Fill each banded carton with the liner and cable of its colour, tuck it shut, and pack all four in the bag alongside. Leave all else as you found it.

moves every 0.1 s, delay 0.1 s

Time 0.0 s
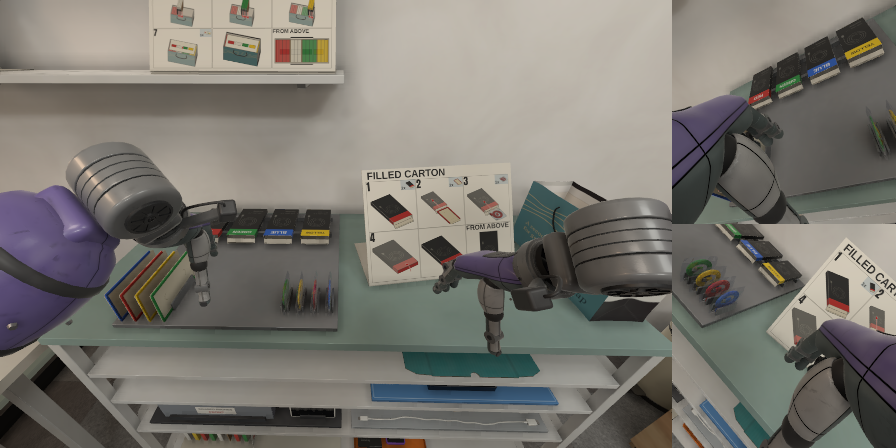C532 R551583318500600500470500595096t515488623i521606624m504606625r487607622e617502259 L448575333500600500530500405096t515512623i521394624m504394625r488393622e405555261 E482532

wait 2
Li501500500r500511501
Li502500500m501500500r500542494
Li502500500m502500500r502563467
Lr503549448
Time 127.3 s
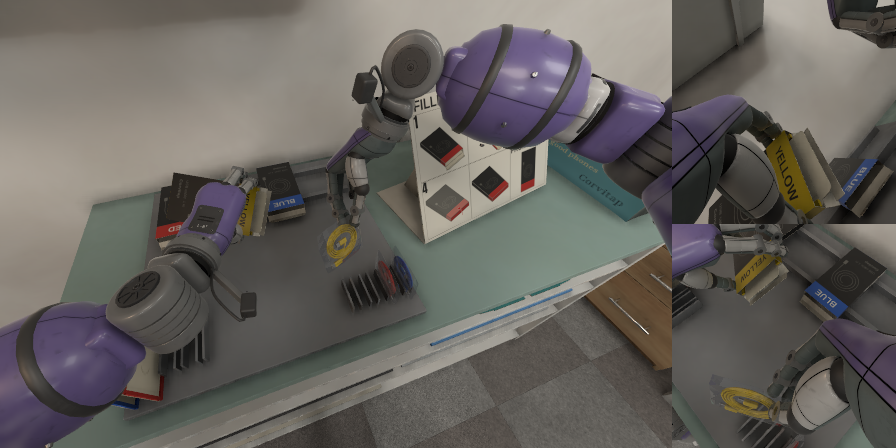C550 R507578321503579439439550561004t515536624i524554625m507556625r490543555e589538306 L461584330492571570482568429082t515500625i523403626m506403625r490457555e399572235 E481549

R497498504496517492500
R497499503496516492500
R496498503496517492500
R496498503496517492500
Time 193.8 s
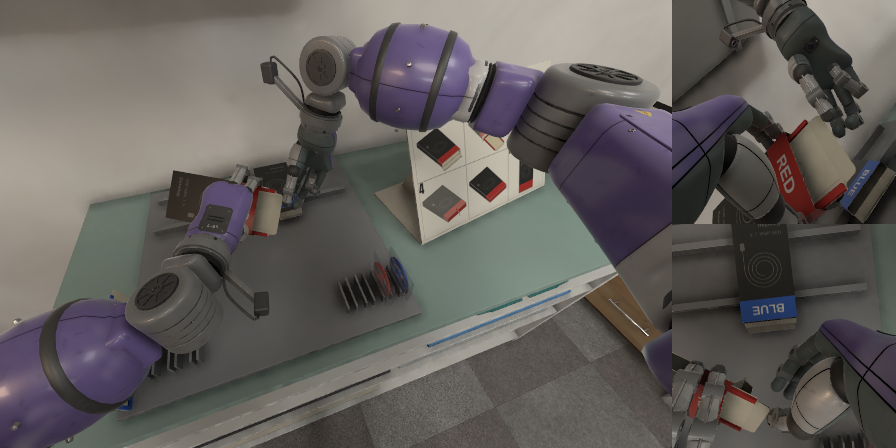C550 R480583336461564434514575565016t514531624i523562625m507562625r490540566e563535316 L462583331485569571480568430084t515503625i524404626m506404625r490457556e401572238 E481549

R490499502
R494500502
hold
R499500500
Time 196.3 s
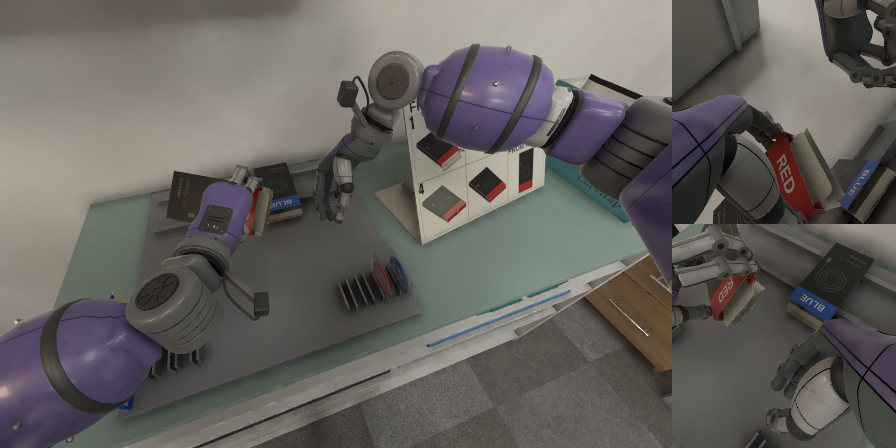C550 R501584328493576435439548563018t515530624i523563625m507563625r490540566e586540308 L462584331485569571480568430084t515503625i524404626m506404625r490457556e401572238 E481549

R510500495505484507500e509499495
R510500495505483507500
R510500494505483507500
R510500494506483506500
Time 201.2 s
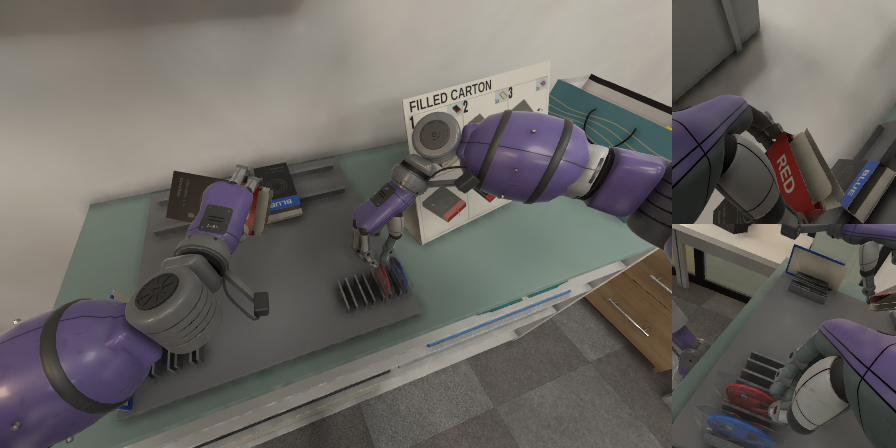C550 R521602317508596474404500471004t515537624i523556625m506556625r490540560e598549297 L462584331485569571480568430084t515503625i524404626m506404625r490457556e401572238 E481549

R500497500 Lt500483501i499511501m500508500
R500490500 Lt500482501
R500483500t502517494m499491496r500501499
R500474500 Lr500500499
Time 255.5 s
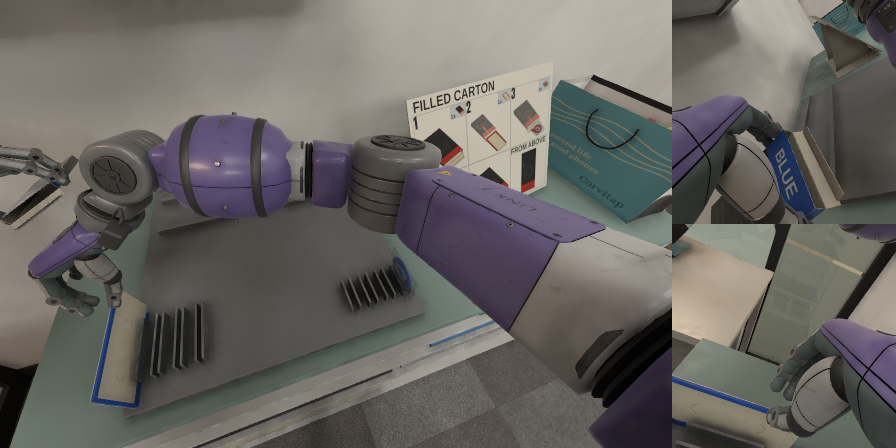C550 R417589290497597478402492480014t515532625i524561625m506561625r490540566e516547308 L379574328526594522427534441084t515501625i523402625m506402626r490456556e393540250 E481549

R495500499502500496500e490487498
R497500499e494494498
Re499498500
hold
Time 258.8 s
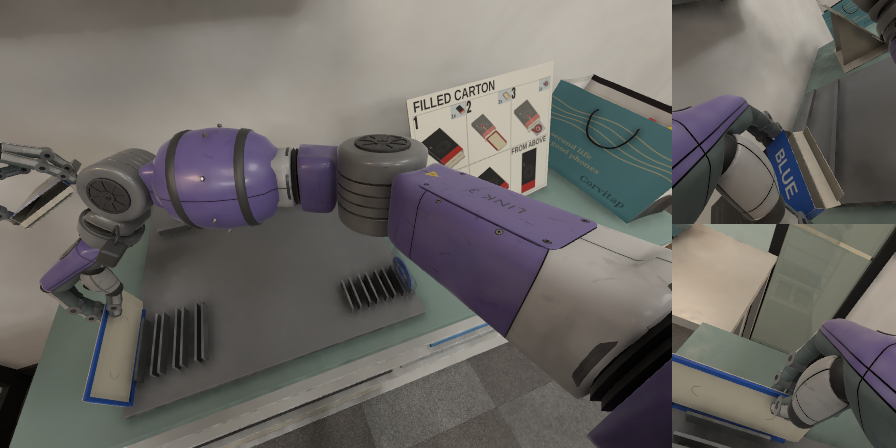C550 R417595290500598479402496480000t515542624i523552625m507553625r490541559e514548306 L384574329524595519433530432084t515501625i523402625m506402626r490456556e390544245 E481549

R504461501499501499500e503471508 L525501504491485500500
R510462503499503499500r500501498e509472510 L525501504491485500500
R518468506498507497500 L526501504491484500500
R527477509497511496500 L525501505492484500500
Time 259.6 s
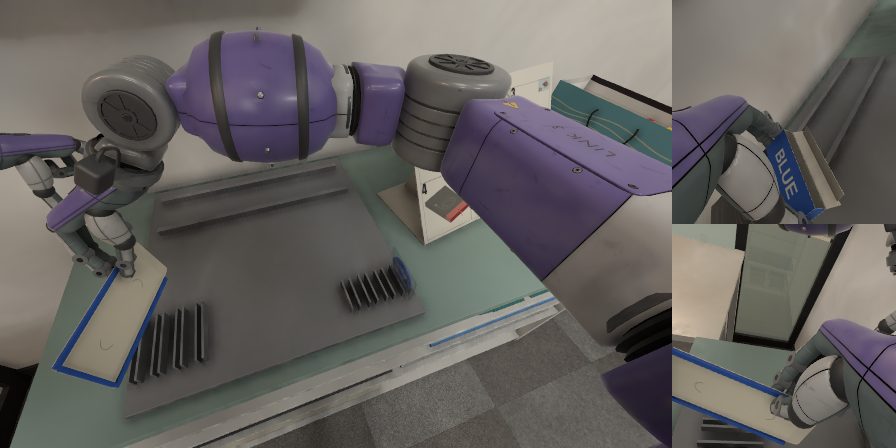C550 R434574296502596473400504505000t515542624i523552625m507552625r490542556e529533315 L404575332518598502471507405084t515501625i523402625m506402626r490456556e386545236 E481549

R544499515495517492500e541490506 L525502504491484501500e503493511
R544499514495517493500e540492503 L525501505492485501500
R543498514496517493500 L525500504494486501500
R544499514495518492500 L526502502497488501500t499493500i501504501m499504499
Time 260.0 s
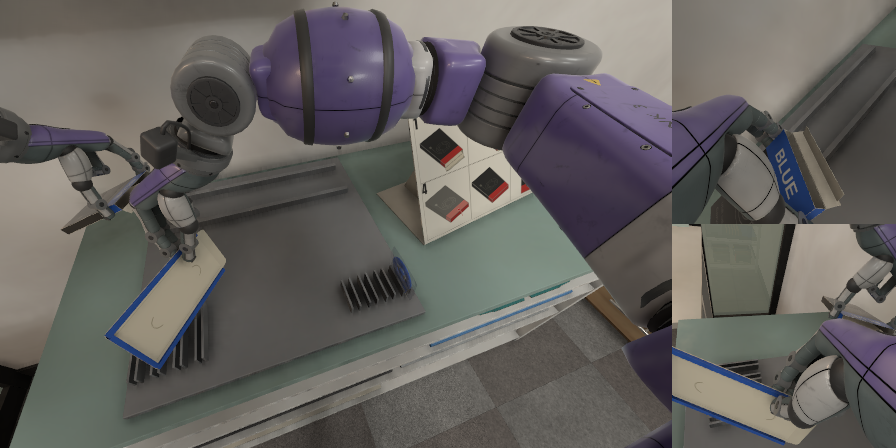C550 R453573302504594465406515530000t515542624i523552625m507552625r490542556e547528318 L415575333517598493493494400084t515501625i523402625m506402626r490456556e388542240 E481549

R544498514495518493500 L526502501502491503500
R544498514496518493500 L527505500507495504500
R543498514496517493500e537490492 L527505498511499505500
R543498514495517492500 L526506496514501506500
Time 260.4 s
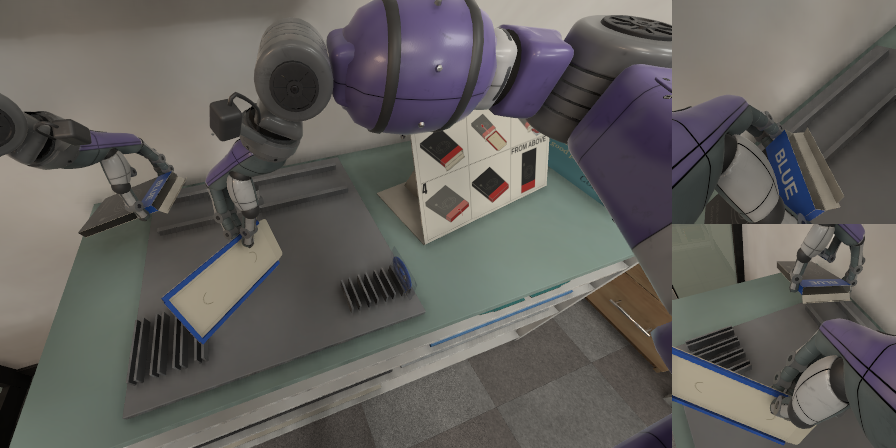C550 R472572307503591458419526552000t515542624i523552625m507552625r490542556e564526316 L426577334513599500505500400084t514501624i524402626m506402625r490456556e389544243 E481549

R542498514495517492500 L528506495516503507500
R540499514495517493500 L529507495517503507500
R534500513496517493500 L527506496517503507500t501492502i500503501
R528501513496517493500 L528507496517503507500
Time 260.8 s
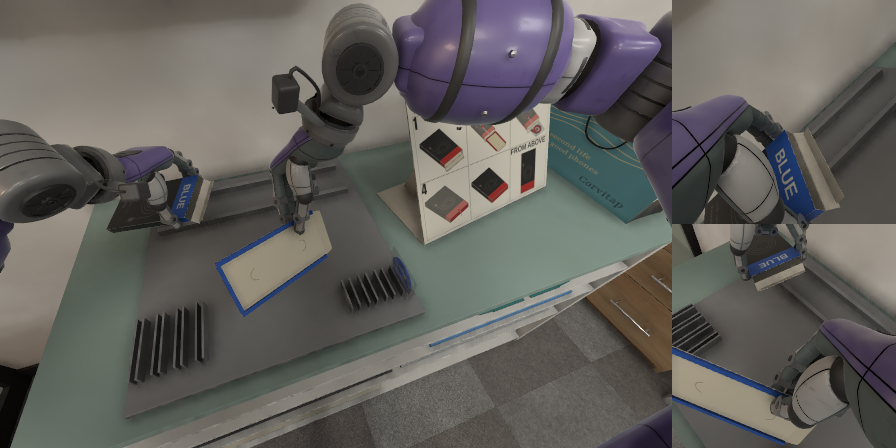C550 R490572313500587451438538569000t515542624i523552625m507552625r490542556e579524312 L438580333503597524500524403084t514501624i524402626m506403625r490456556e389549239 E481549

R521502511496517493500 L527507497516503507500e507519500
R516503511496517492500 L528507497516502507500e509521501
R513504511495517492500 L528507496517502507500e511524500
R512504511496517493500 L526507496517503507500
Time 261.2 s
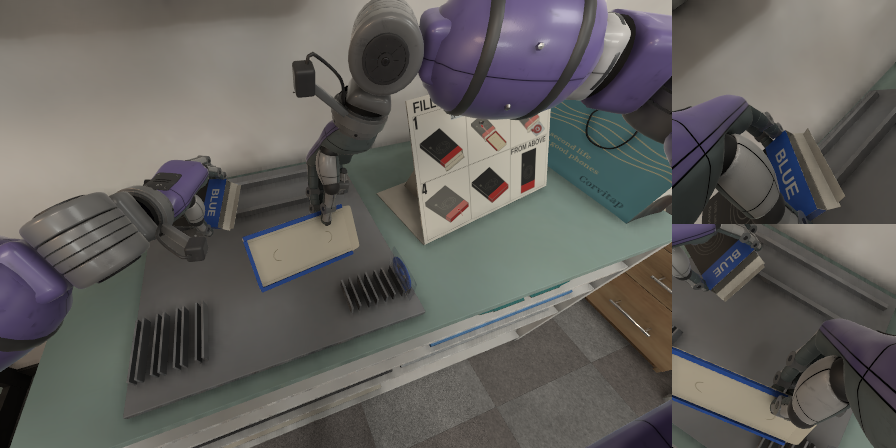C550 R498573318496584447462548579000t515542624i523552625m507552625r490542556e584523309 L449582332495588546493546412084t515501625i524402626m506402625r490456556e392558239 E481549

R512504510496518493500 L525507497516503507500
R511504510496518493500e499495500 L522505497514502506500
R511504511496517493500e500496500 L517504498511501504500
R512503511496517493500e499496500 L511503499507501503500
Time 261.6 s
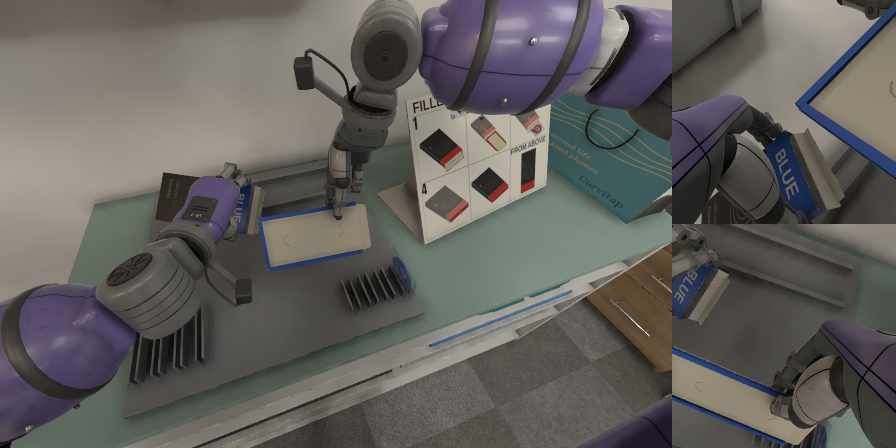C550 R503575322490581443488556582000t515542624i523552625m507552625r490542556e585522309 L459584331489576565485563424084t515501625i524402626m505402625r490456556e398568238 E481549

R512504510496518493500 L507503499504501502500
R511503510496517493500
R509505510496516493500
R503504509497514495500
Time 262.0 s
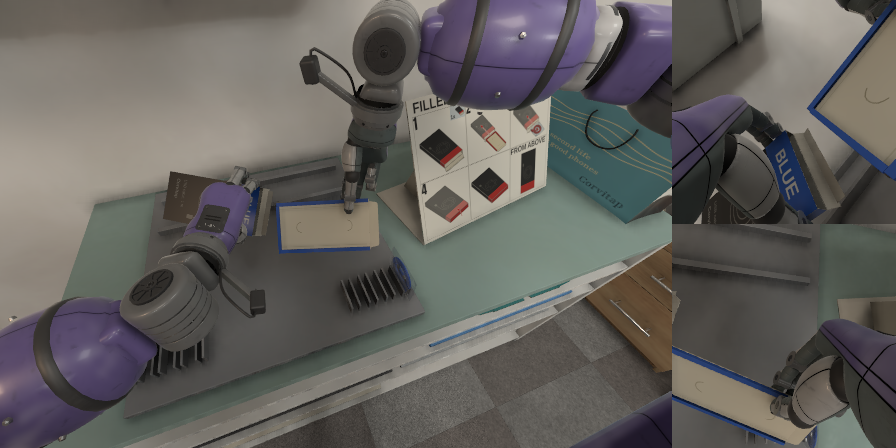C550 R508576326483579441515561578000t515542624i523552625m507552625r490542556e584521309 L462585331489572569483567427084t515501625i524402626m505402625r490456556e400572238 E481549

R497503508497511496500
R492502507498507497500 Li499504501m500504501
R490502505
R491501503500501499500
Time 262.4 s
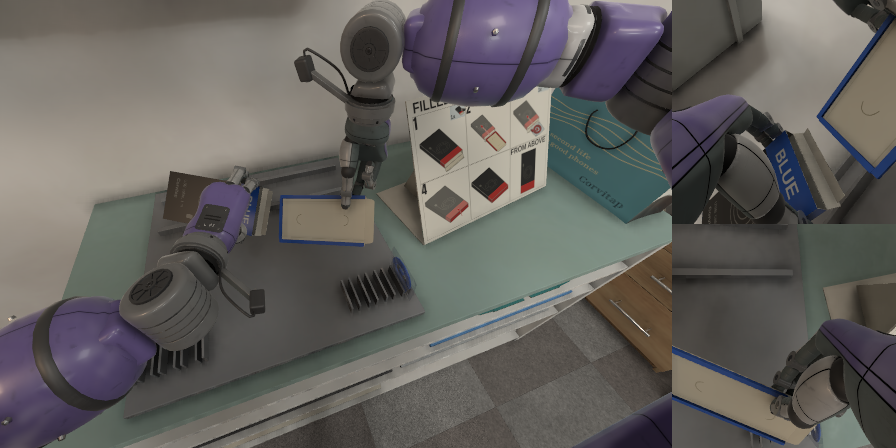C550 R506577330478578441529563572000t515542624i523552625m507552625r490542556e580521311 L462585331489572569483567427084t515501625i524402626m506402625r490456556e400572238 E481549

R493500502
R497500501
hold
hold
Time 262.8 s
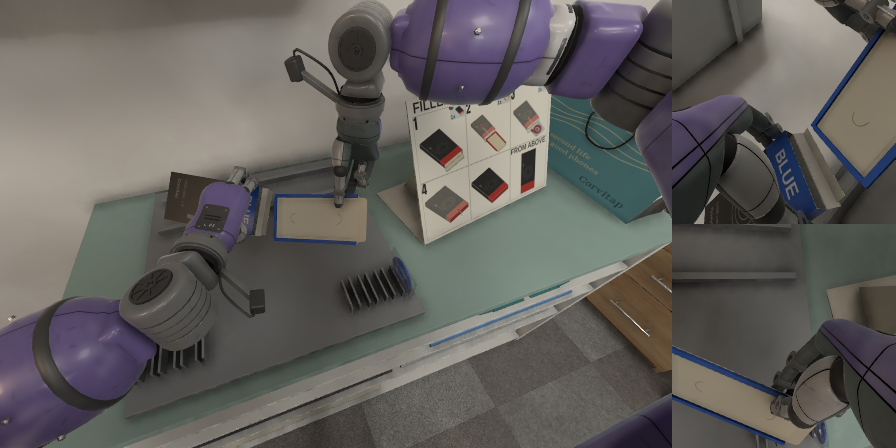C550 R504578330479578441530562572000t515542624i523552625m507552625r490542556e577521312 L462585331489572569483567427084t515501625i523402626m506402626r490456556e400572238 E481549

hold
R499501502501498503500
R497503503501495506500
R494504505501494508500
R492504506501494508500
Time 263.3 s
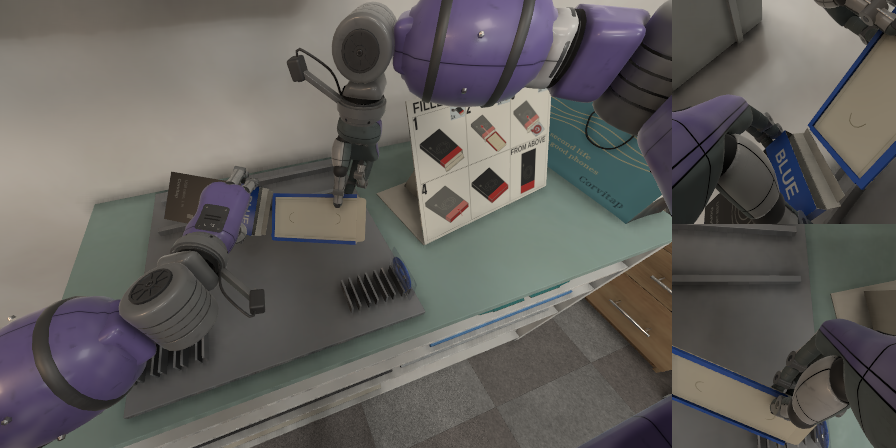C550 R503578331478578441525563574000t515542624i523552625m507552625r490542556e578522312 L462585331489572569483567427084t515501625i523402626m506402626r490456556e400572238 E481549

R490502505501496506500
R489501503
R491499503
R494498503
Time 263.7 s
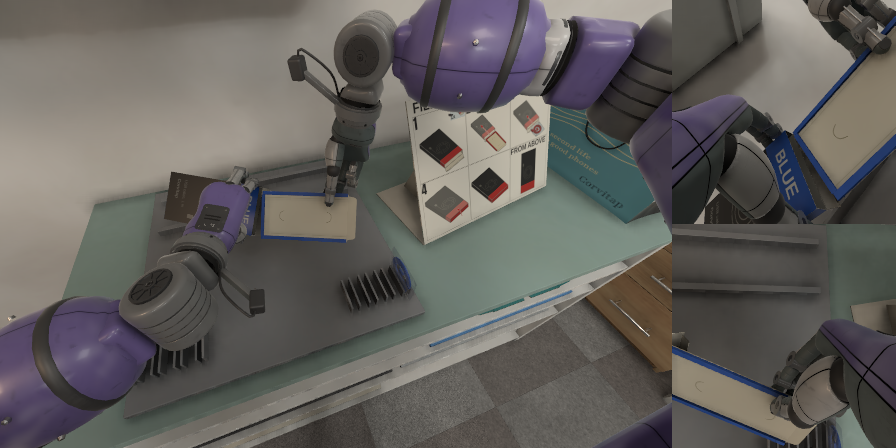C550 R499579333475576441515564576000t515542624i523552625m507552625r490542556e577524313 L462585331489572569483567427084t515501625i523402626m506402626r490456556e400572238 E481549

R497498503500501501500
R500498502500502501500
R501501498500503502500t501519492i498493497r500501500
R501503495501504504500
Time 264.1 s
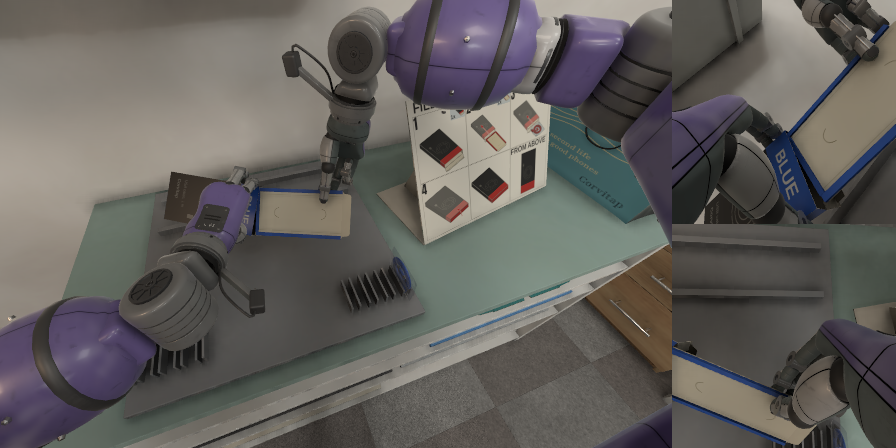C550 R497578334473576441515564575000t515542624i523552625m507552625r490542556e576524313 L462585331489572569483567427084t515501625i523402626m506402626r490456556e400572238 E481549

R501505495501505505500e511502496
R500505495500505504500e510500496
R499504495500504504500
R497503496501504504500
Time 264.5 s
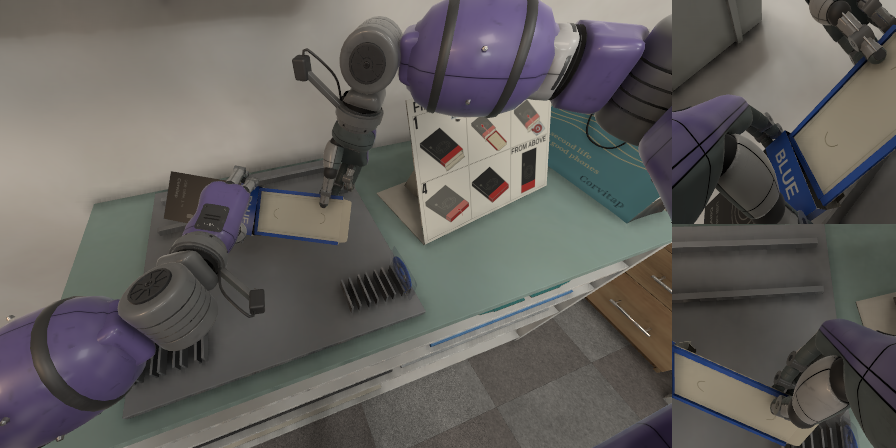C550 R497580332465575443517564575000t515542624i523553625m507552625r490543556e580524311 L462584331489572569483567427084t515501625i523402626m506402626r490456556e400572238 E481549

R495503498
R492502500500501501500
R486501502
R481500504
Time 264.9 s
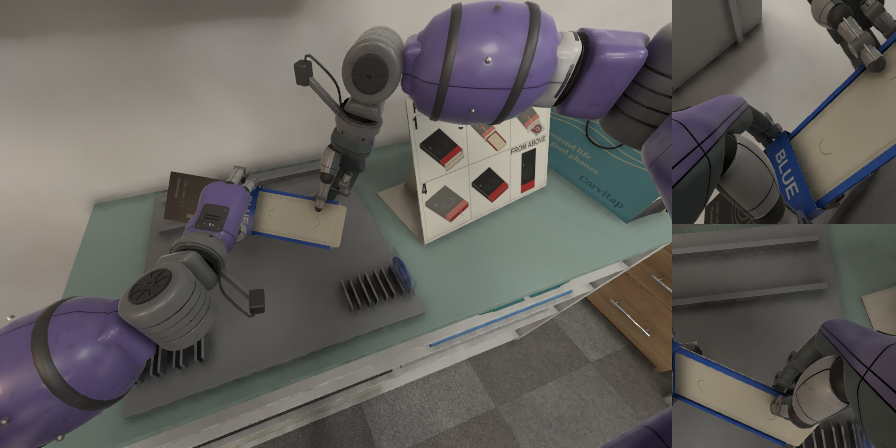C550 R495581331461574445517564575000t515542624i523553625m507552625r490543556e581525311 L462584331489572569483567427084t515501625i523402626m506402626r490456556e400572238 E481549

R477499505500500499500
R476499506
R475500506
R476500506500499500500
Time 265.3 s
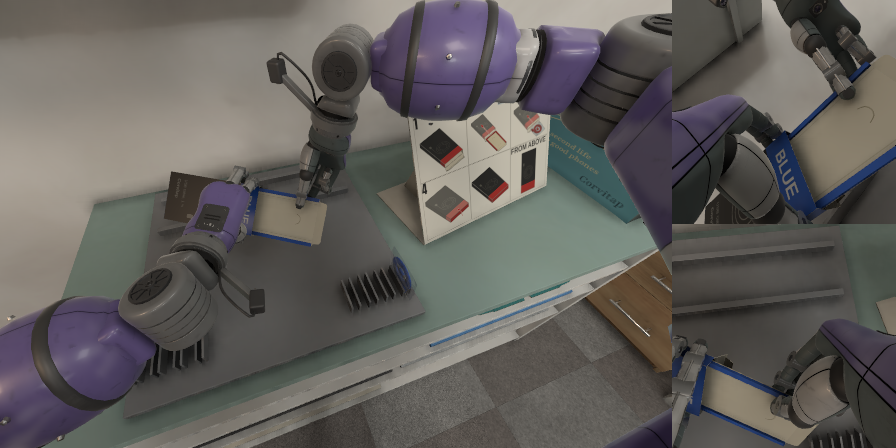C550 R486581333461574445518564574000t515542624i523553625m507552625r490543556e572525315 L462584331489572569483567427084t515501625i523402626m506402626r490456556e400572238 E481549

R480499505
R486499503
R493500501 Lt500493500i499504500m501504500
hold
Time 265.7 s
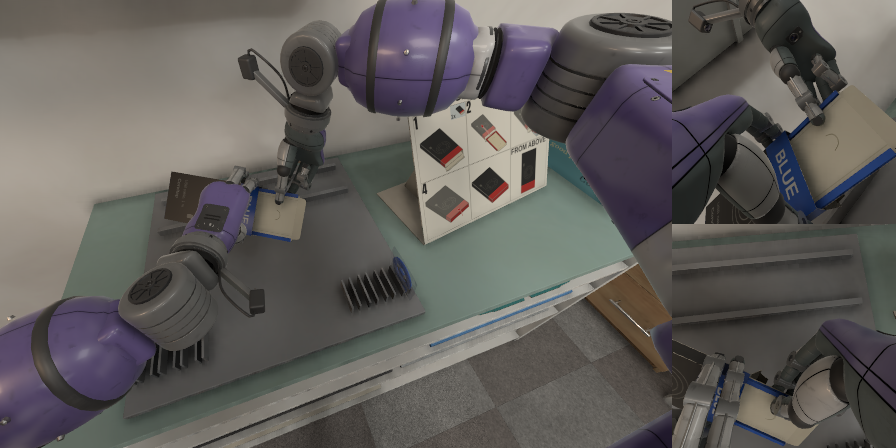C550 R477580335462574445517565574000t515542624i523553625m507552625r490543556e563526317 L462584331489572569483567427084t515501625i523402626m506403626r490456556e400572238 E481549

hold
hold
Rt501514494i499494497m499492496
Rt500505498i500498499m500497499
Rt500499500i500501500m500501500
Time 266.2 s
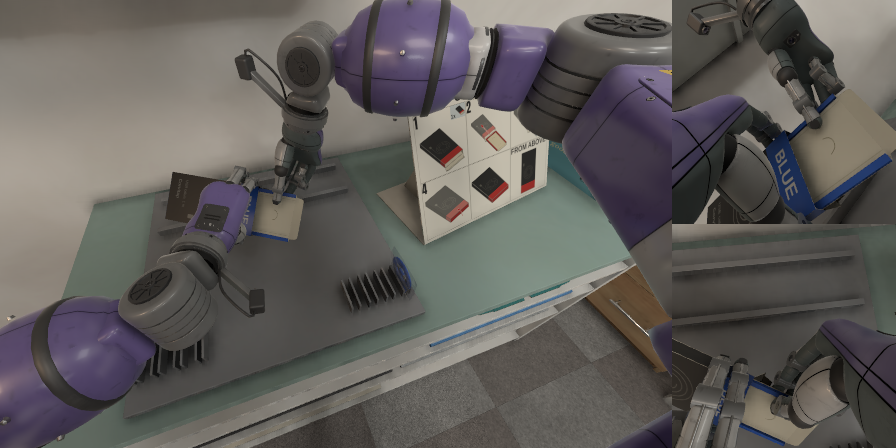C550 R477581335462574445517564575000t515542624i523553625m507552625r490543556e563526317 L462584331489572569483567427084t515502624i523403626m506403626r490456556e400572238 E481549

Rt500499500i500501500
Rt500499500i500502500m500502500
Rt500498500i500503500m500502500
Rt500494500i500506500m500507500r500499502
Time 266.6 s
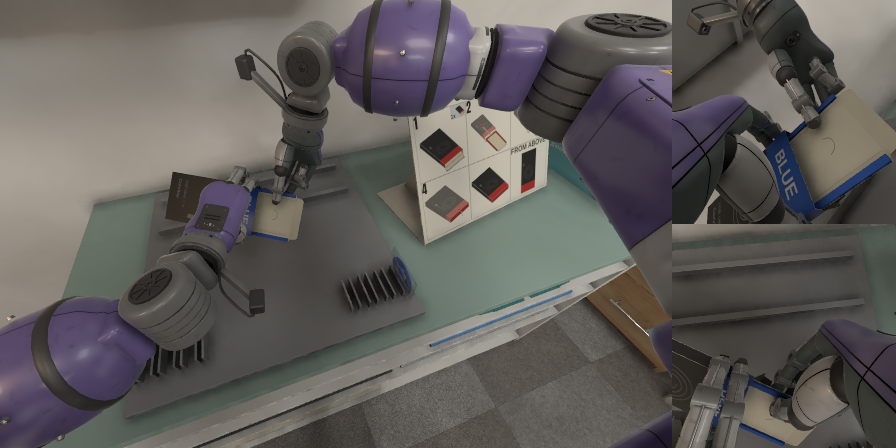C550 R477581335462574445517564575000t515539624i523555625m507554625r490543556e563526317 L462584331489572569483567427084t515502624i523403626m506403626r490456556e400572238 E481549

Rt500493500i500506500m500507500r500499505
Rr500497506
Ri500503500r500498506
R501500500m499501500r500499505
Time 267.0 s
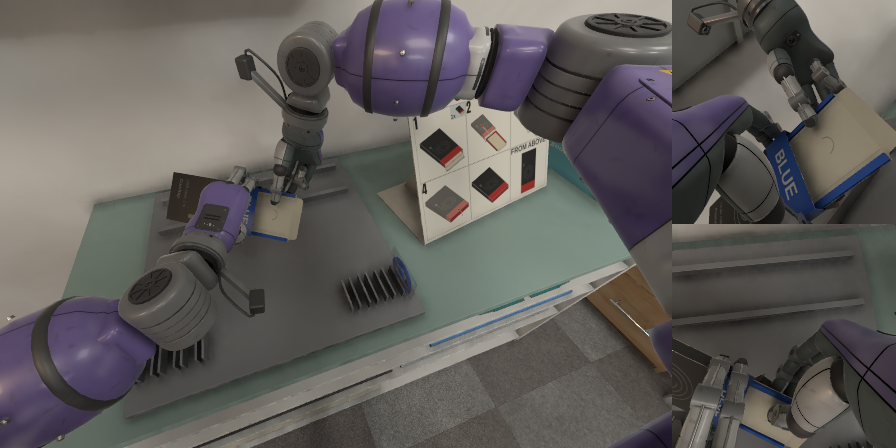C550 R477581335462574445517564575013t515533624i523561625m507561625r490541560e563526317 L462584331489572569483567427084t515502624i523403626m506403626r490456556e400572238 E481549

R507500499
R514500497t500499500r500500502e514496497
R524501494
R530501493
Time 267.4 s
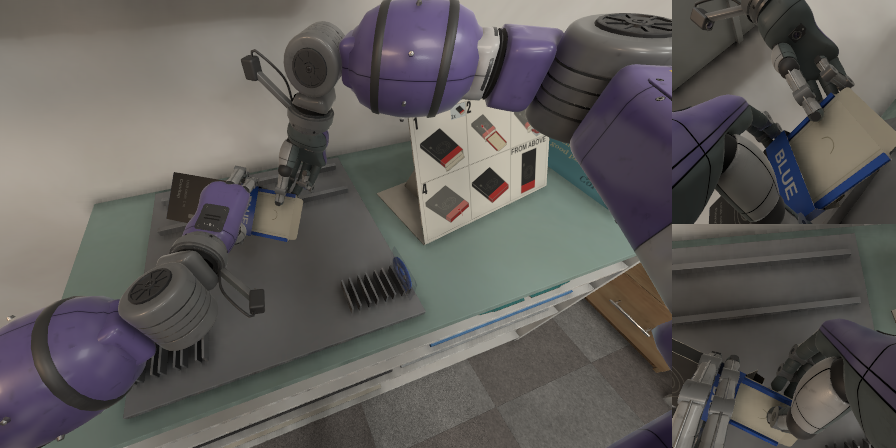C550 R480581335462574445517564575015t515532624i523562625m506562625r490540565e566525316 L462585331489572569483567427084t515502624i523403626m506403626r490456556e400572238 E481549

R531503494498500500500
R525504497495499501500
R514508503492499501500
R504511508490498501500
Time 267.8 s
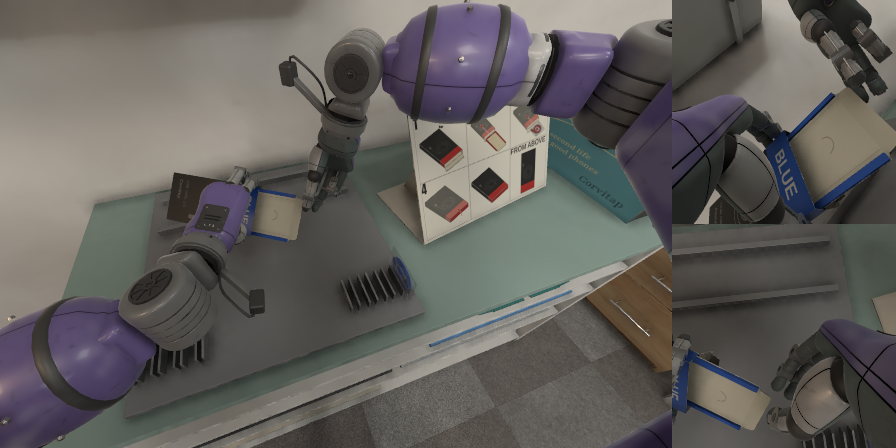C550 R492582332461572443516567573016t515531624i523563625m506562625r490540566e577526313 L462585331489572569483567427084t515502624i523403626m506403626r490456556e400572238 E481549

R493509508492498501500
R487504506496499501500
R481500504
R477499504
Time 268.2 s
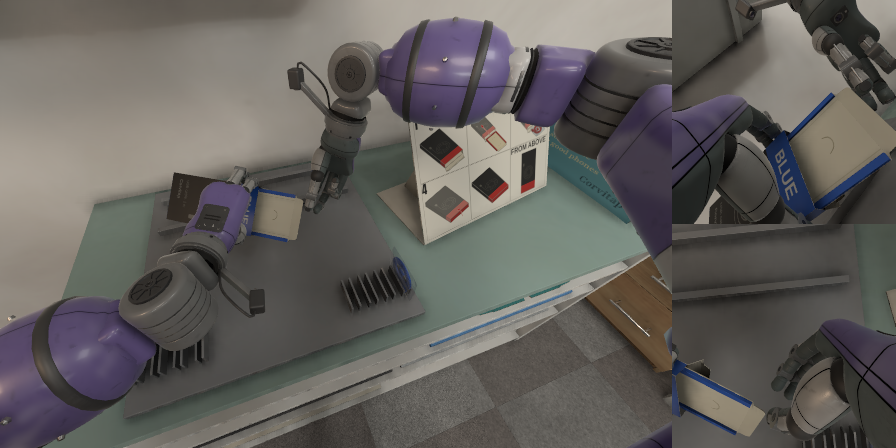C550 R490585335461565434514574566016t515531624i523563625m506562625r490540566e573529314 L462585331489572569483567427084t515502624i523403626m506403626r490456556e400572238 E481549

R475498505 Lt500492501i500502501
R475498505e476496505
R478498504
R484499503
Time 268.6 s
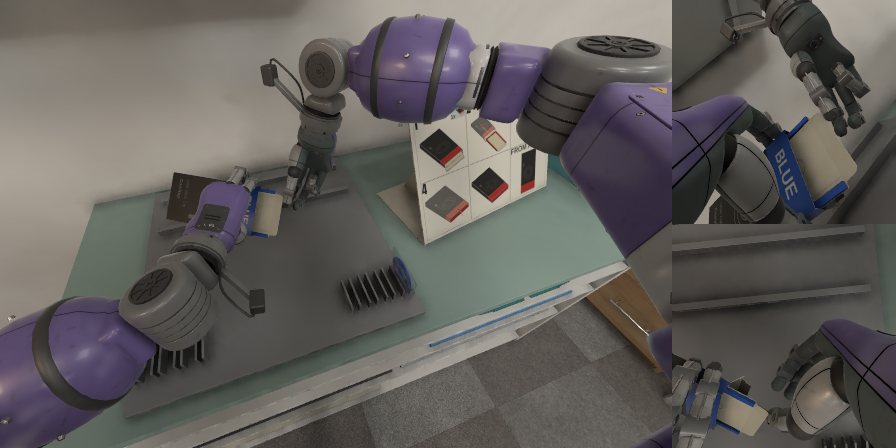C550 R480584337462565434513575565016t515531624i523563625m506562625r490540566e563529317 L462585331489572569483567427084t515501624i523402626m506403626r490456556e400572238 E481549

R489500502
R494500502
R497500501
hold
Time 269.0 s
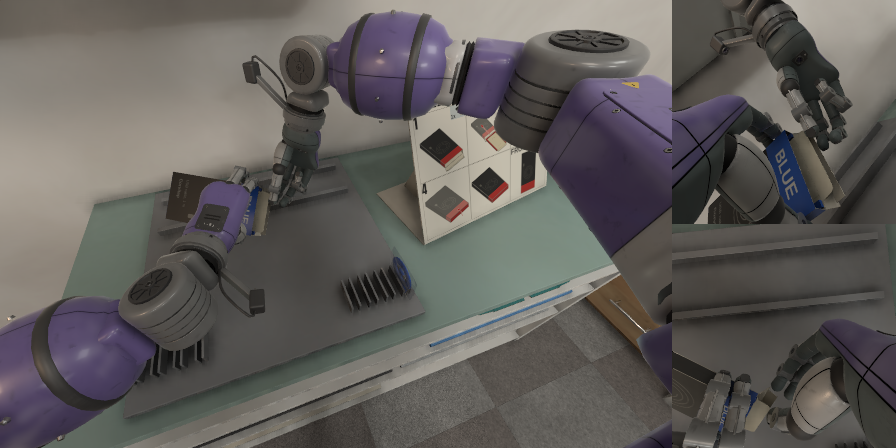C550 R475584338461565434514574566016t515531624i523563625m506562625r490540566e557529318 L462584331489572569483567427084t515501624i523402626m506403626r490456556e400572238 E481549

hold
hold
R506500499t500499500m500501500
R513500497
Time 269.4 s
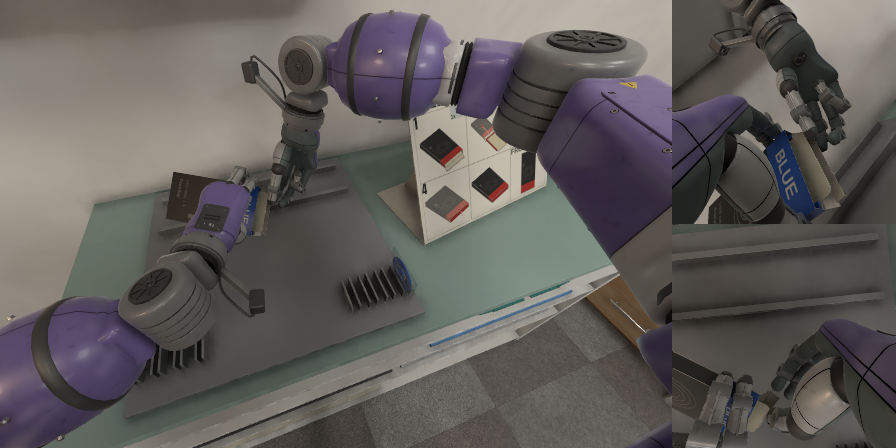C550 R475584338461565434514574566016t515531624i523563625m506562625r490540566e557529318 L462585331489572569483567427084t515501624i523402626m506403626r490456556e400572238 E481549

R521501495500498501500
R526501494501496501500
R527500494502493503500
R525500494503489504500
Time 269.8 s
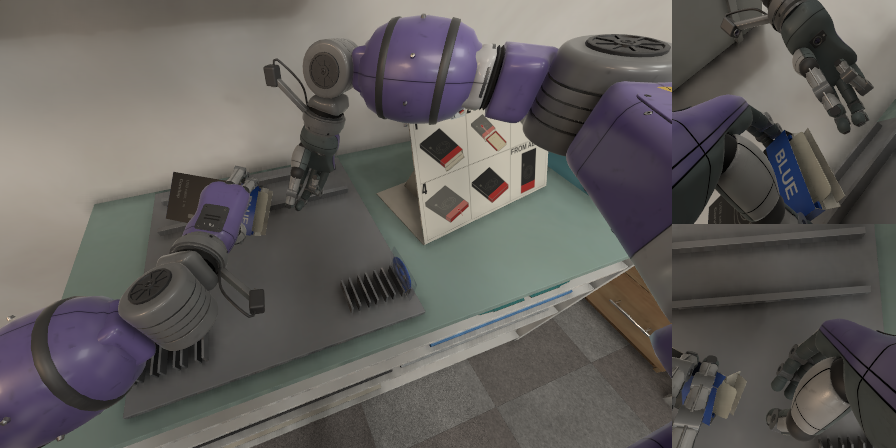C550 R484584336463565434510574567017t515530624i523563625m506563625r490540566e565529316 L462585331489572569483567427084t515501624i523402626m506403626r490456556e400572238 E481549

R520500494504486505500
R514500495505484506500
R513500496506483507500e517501494
R512500496505483507500
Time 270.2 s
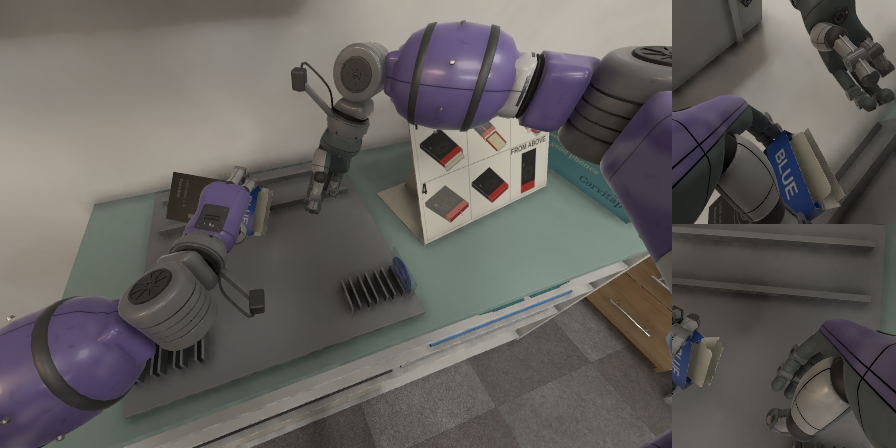C550 R492584333472567432489569572017t515530624i523563625m506563625r490540566e575531313 L462585331489572569483567427084t515501624i523402626m506403626r490456556e400572238 E481549

R512500496505484507500
R512501495505483507500
R512500496506483507500
R513500496506483506500
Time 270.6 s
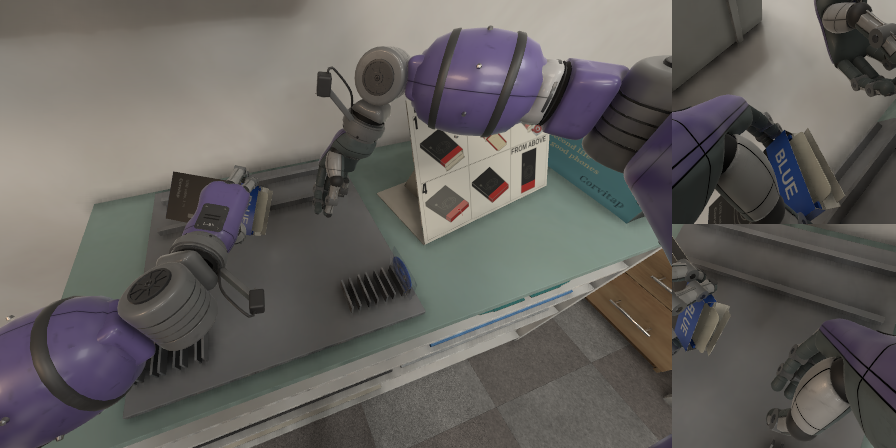C550 R498584331482571432464560571017t515530624i523563625m506563625r490540566e581532311 L462584331489572569483567427084t515501624i523402626m506403626r490456556e400572238 E481549

R513499495505484506500
R512500495505483507500
R512500495505483507500
R512500496505483507500
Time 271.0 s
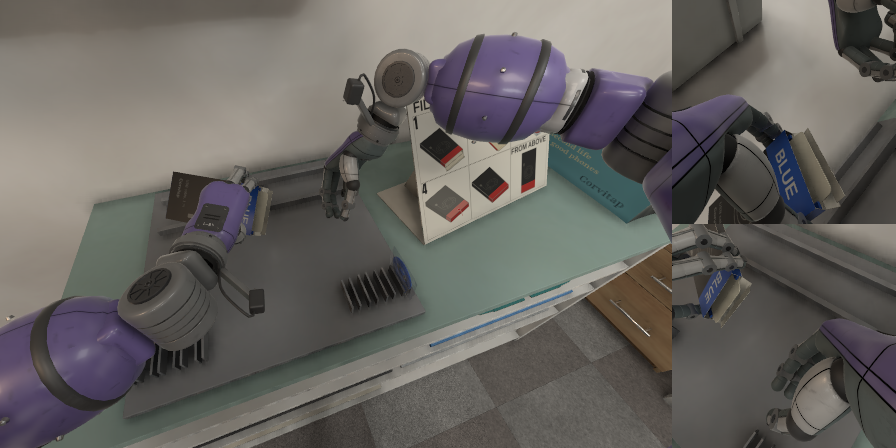C550 R504584330492575435442550565017t515530624i523563625m506563625r490540566e587534308 L462584331489572569483567427084t515501624i523402626m506403626r490456556e400572238 E481549

R513500495505483507500e510500494
R513500495506483507500
R513499495506483507500 Lt501492501i501503500m499504500
R512500495505483507500
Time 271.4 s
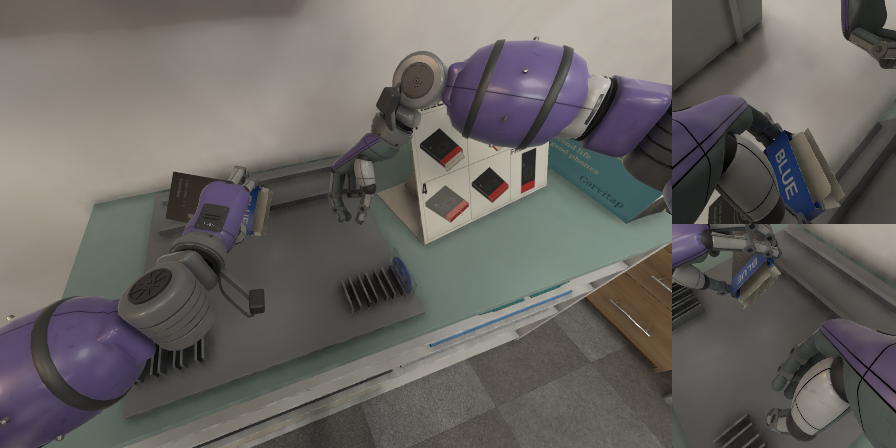C550 R509585328499580440423538551017t515530624i523563625m506563625r490540566e591534305 L462584331489572569483567427084t515501624i523402626m506403626r490456556e400572238 E481549

R513500495505483506500
R513500495506483506500
R513500495506483507500
R513500494505483507500
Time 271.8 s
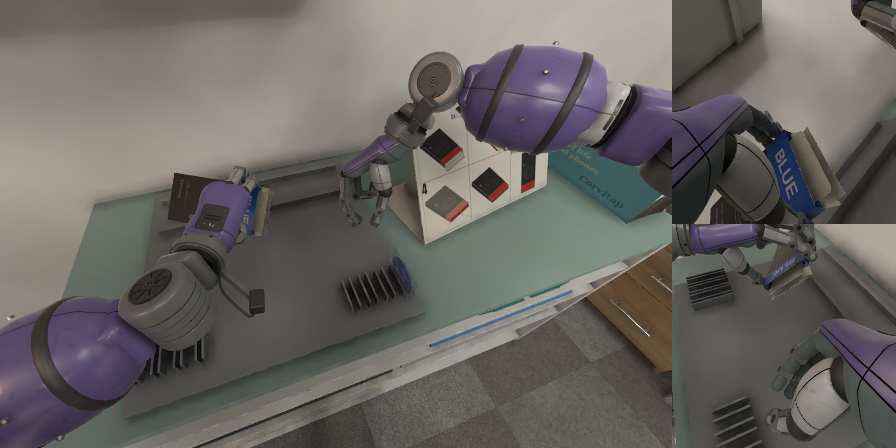C550 R515585326506585448409526533017t515530624i523563625m506563625r490540566e595536303 L462584331489572569483567427084t516501625i524402625m506403626r490456556e400572238 E481549

R513500495505483507500
R513500494505483507500
R513500495505483506500 Lt499493501i500503501
R513500494505483506500
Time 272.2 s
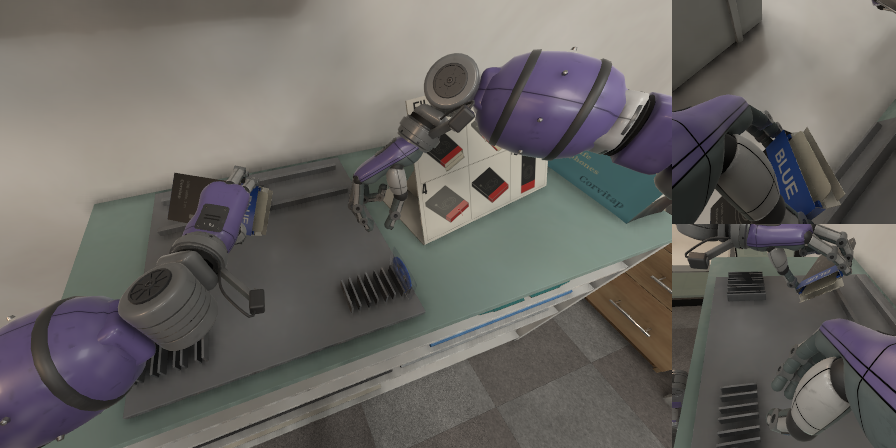C550 R521585324508590457402514511017t515530624i523563625m506563625r490540566e598537300 L462584331489572569483567427084t516501625i524402625m506403626r490456556e400572238 E481549

R513500495506483507500
R513500495506484507500e507498494
R513503495505484506500e506498495
R512506495504485505500
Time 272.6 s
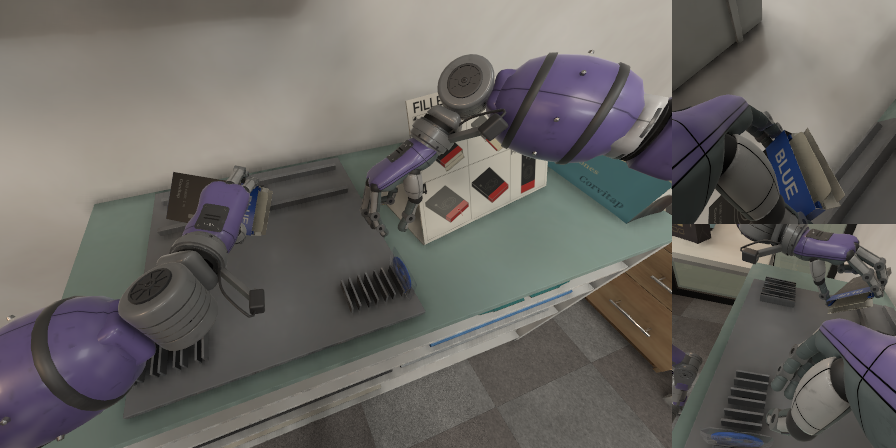C550 R526585322509594467401505487017t515530624i523563625m506563625r490540566e601537297 L462584331489572569483567427084t515501625i524402626m506403626r490456556e400572238 E481549

R509511497503489504500
R506513498502493503500
R503513499501496502500
R502511499
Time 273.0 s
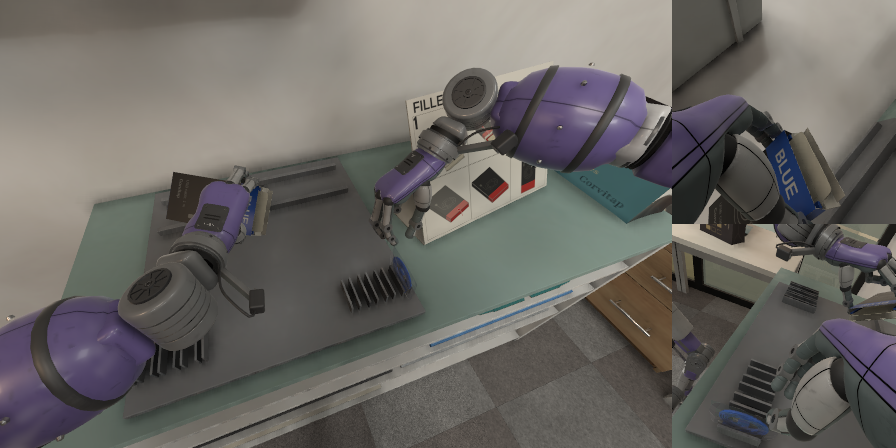C550 R530590321508596473404500473017t515530624i523563625m506563625r490540566e603538296 L462584331489572569483567427084t515501625i524402626m506403626r490456556e400572238 E481549

hold
R500502500
hold
hold
R500504500
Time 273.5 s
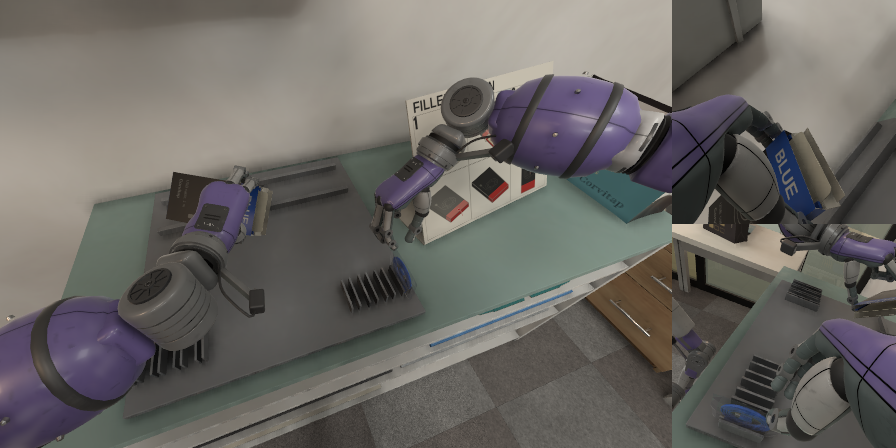C550 R530592321508596473404500472017t515530624i523563625m506563625r490540566e603539295 L462584331489572569483567427084t515501625i524402626m506403626r490456556e400572238 E481549

R501509499501499500500
R502514499
R502517500
R501517500
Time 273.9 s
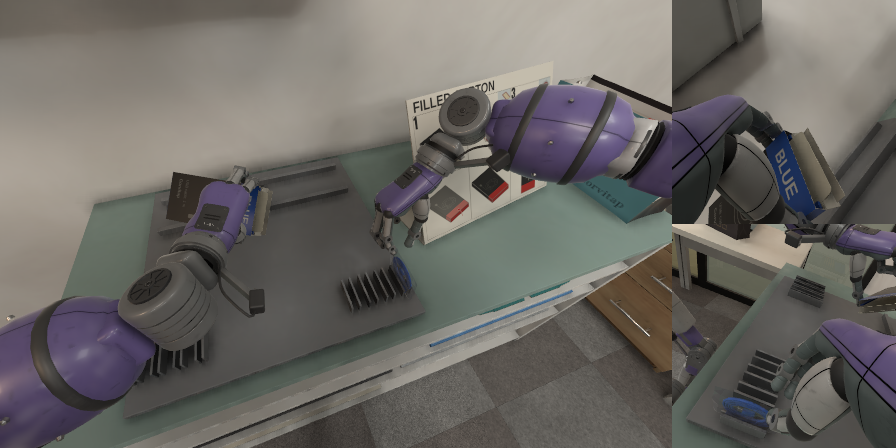C550 R530596321508596474404500471017t515530624i523563625m506563625r490540566e603540295 L462584331489572569483567427084t515501625i524402626m506403626r490456556e400572238 E481549

R500514500
R500511500
R500508500
hold
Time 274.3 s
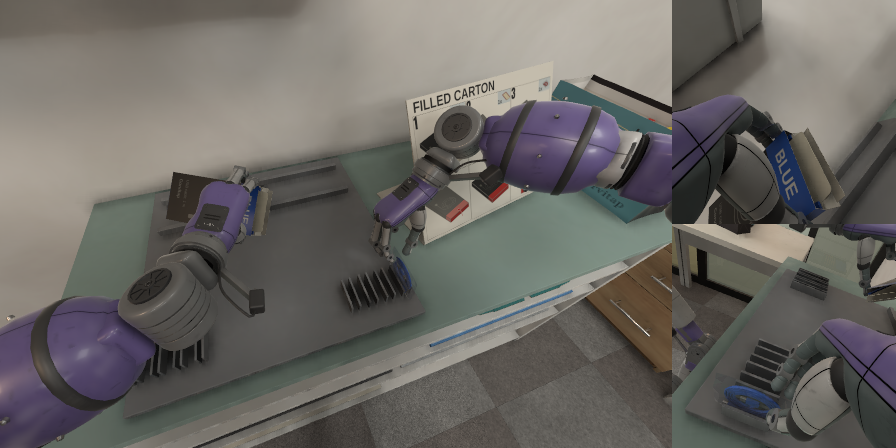C550 R531602321508596474404500471017t515530624i523563625m506563625r490540566e602542295 L462584331489572569483567427084t515501625i524402626m506403626r490456556e400572238 E481549

hold
Rt500502500i500499500m500498500
Rt500504500i500497500m500496500
Rm500496500
Rt500503500i500497500m500495500
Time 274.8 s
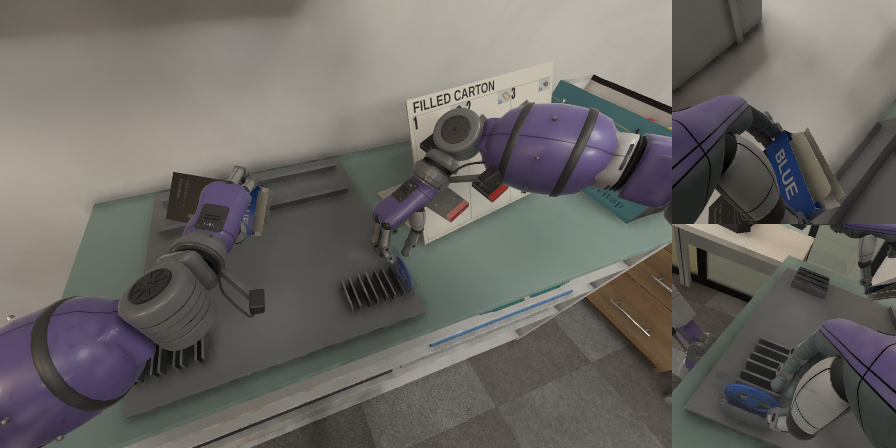C550 R531603321508596474404500471014t515532624i523561625m506561625r490540566e602543295 L462584331489572569483567427084t515501625i524402626m506403626r490456556e400572238 E481549

Rt500503500i500497500m500495500
Ri500497500m500495500
Rt500498501i500497501m501500500
Rt500498500i500497500 Lt499492501i499503501m501504501
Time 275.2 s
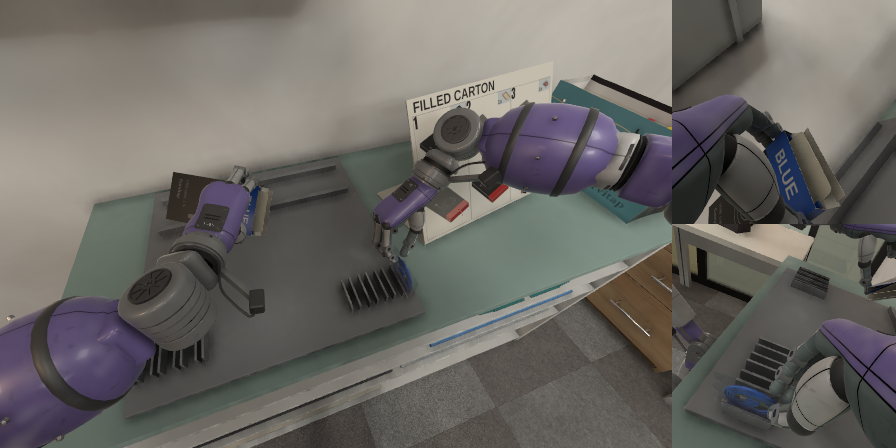C550 R531602321508596474404500471007t515535624i523558625m506556626r490540566e602543295 L462584331489572569483567427084t515501625i524402626m506403626r490456556e400572238 E481549

Rt500499500i500495500m500501500
Rt500502500m499499500
Rt501510497i499497498m499495498r500500499
Rt502519494i498494497m499492496r500500497
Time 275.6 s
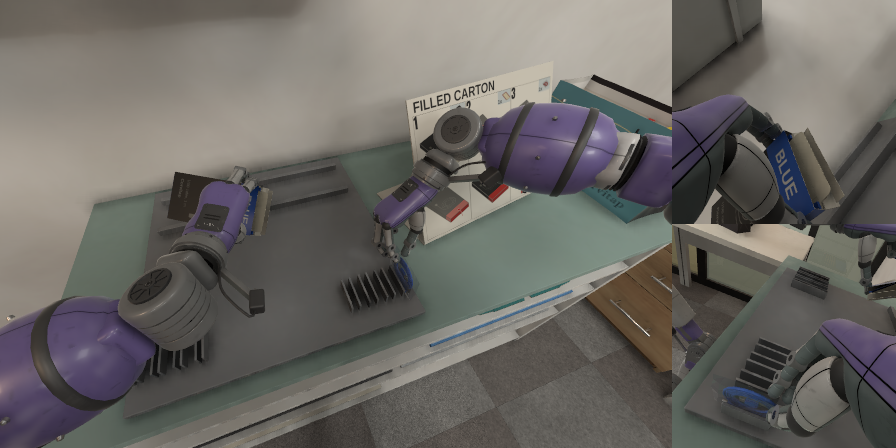C550 R531602321508596474404500471008t515532625i524554626m506557626r490540566e602543295 L462584331489572569483567427084t515501625i523402626m506402626r490456556e400572238 E481549

Rt502523491i498491495m500491495
Ri498490496r500500497
Rt502520493i498489496r500500497
Rm499491496
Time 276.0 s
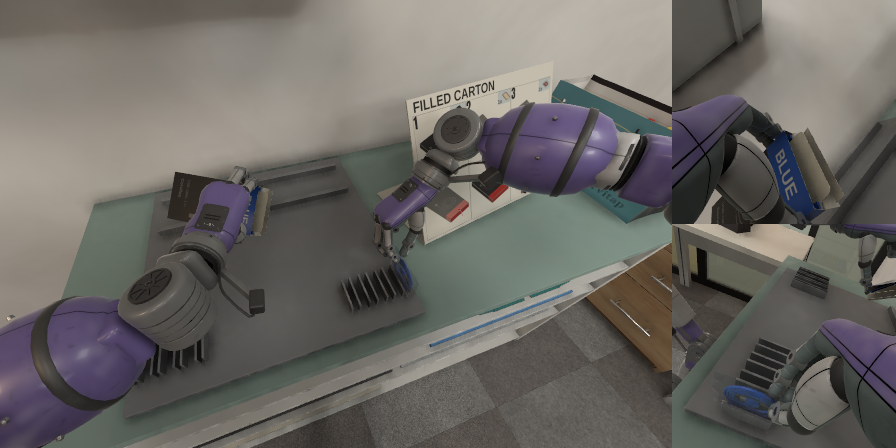C550 R531602321508596474404500471004t515536624i524555625m507555625r490540563e602543295 L462584331489572569483567427084t514501625i523402626m507402626r490456556e400572238 E481549

Rr500500497
Lt501490501i500504501m500505500
R500499500t502518493i498490496r500501497 Lt501484501i500508501m499508500
R500497500 Lt501482500i500509501m499509499
